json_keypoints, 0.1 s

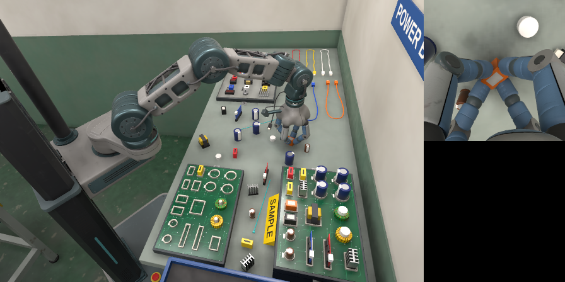R 559 -386 832, 0 0 -100, 99 15 0, 12, tips 0 -15 156, 20 0 157, 0 16 157, -20 0 157. Base. Camera -80 -801 1531, 42 60 -68, 75 -65 -12
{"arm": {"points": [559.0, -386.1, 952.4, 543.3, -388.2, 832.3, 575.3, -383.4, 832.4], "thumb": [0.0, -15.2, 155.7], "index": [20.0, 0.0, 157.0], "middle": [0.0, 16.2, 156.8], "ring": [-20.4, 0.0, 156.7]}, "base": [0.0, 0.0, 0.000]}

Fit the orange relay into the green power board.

{"arm": {"points": [547.5, -384.0, 977.2, 538.0, -385.3, 857.2, 557.7, -382.3, 857.3], "thumb": [0.0, 18.8, 128.8], "index": [-31.7, 0.0, 107.1], "middle": [0.0, -32.5, 106.9], "ring": [31.3, 0.0, 107.9]}}
